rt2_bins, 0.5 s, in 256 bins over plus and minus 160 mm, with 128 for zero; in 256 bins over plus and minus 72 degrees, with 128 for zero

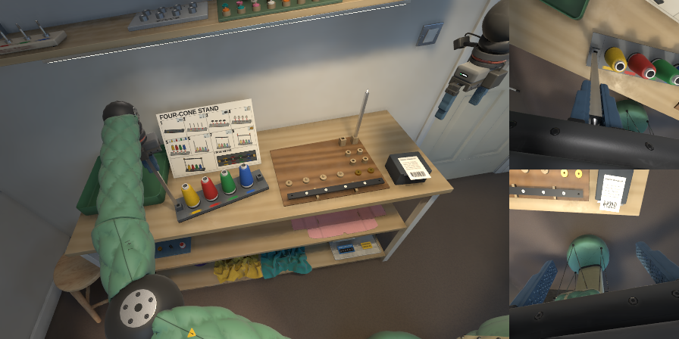R 579 -211 424, 0 0 -100, 0 -100 0, 110. L 933 617 281, 0 0 -100, -4 -100 0, 12. Base. Camera 271 464 855, 64 -19 -75, -39 -91 -11

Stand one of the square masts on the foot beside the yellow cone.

0 128 128 128 128 128 128 0 128 126 129 128 128 128 254 128 128 128
